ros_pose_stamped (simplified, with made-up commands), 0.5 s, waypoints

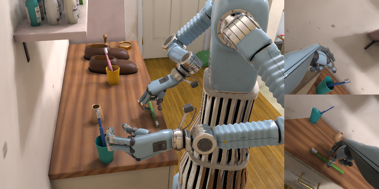R 304 131 37, -6 -2 -100, 94 34 -7, 28, tips 16 67 127, 26 111 127, 7 111 127, -9 63 72, -21 60 63. L 359 465 191, 75 -65 -11, -66 -75 1, 28, tips 16 -67 126, 26 -111 127, 7 -111 128, -9 -63 71, -21 -60 62. Camera 171 1079 740, 16 -82 -55, -98 -19 0
right_pose: {position: {x: 0.3036, y: 0.1309, z: 0.0370}, orientation: {x: -0.572, y: -0.820, z: 0.027, w: 0.019}}
right_gripper: {position: 0.0284}
right_thumb: {thumb_x: 0.0161, thumb_y: 0.0665, thumb_z: 0.1267}
right_index: {index_x: 0.0256, index_y: 0.1114, index_z: 0.1268}
right_middle: {middle_x: 0.0072, middle_y: 0.1115, middle_z: 0.1268}
right_ring: {ring_x: -0.0092, ring_y: 0.0627, ring_z: 0.0716}
right_little: {little_x: -0.0207, little_y: 0.0605, little_z: 0.0630}
left_pose: {position: {x: 0.3593, y: 0.4653, z: 0.1906}, orientation: {x: 0.700, y: -0.259, z: 0.623, w: 0.236}}
left_gripper: {position: 0.0278}
left_thumb: {thumb_x: 0.0161, thumb_y: -0.0668, thumb_z: 0.1263}
left_index: {index_x: 0.0256, index_y: -0.1114, index_z: 0.1274}
left_middle: {middle_x: 0.0067, middle_y: -0.1109, middle_z: 0.1276}
left_ring: {ring_x: -0.0094, ring_y: -0.0630, ring_z: 0.0713}
left_little: {little_x: -0.0207, little_y: -0.0601, little_z: 0.0623}

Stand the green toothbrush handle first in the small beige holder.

right_pose: {position: {x: 0.3079, y: 0.1292, z: 0.0122}, orientation: {x: -0.575, y: -0.817, z: 0.027, w: 0.019}}
right_gripper: {position: 0.0212}
right_thumb: {thumb_x: 0.0161, thumb_y: 0.0705, thumb_z: 0.1267}
right_index: {index_x: 0.0256, index_y: 0.1074, index_z: 0.1278}
right_middle: {middle_x: 0.0072, middle_y: 0.1075, middle_z: 0.1278}
right_ring: {ring_x: -0.0094, ring_y: 0.0628, ring_z: 0.0711}
right_little: {little_x: -0.0199, little_y: 0.0606, little_z: 0.0629}
left_pose: {position: {x: 0.3592, y: 0.4654, z: 0.1906}, orientation: {x: 0.700, y: -0.259, z: 0.623, w: 0.236}}
left_gripper: {position: 0.0280}
left_thumb: {thumb_x: 0.0161, thumb_y: -0.0670, thumb_z: 0.1263}
left_index: {index_x: 0.0255, index_y: -0.1113, index_z: 0.1275}
left_middle: {middle_x: 0.0067, middle_y: -0.1108, middle_z: 0.1276}
left_ring: {ring_x: -0.0095, ring_y: -0.0631, ring_z: 0.0715}
left_little: {little_x: -0.0202, little_y: -0.0601, little_z: 0.0619}
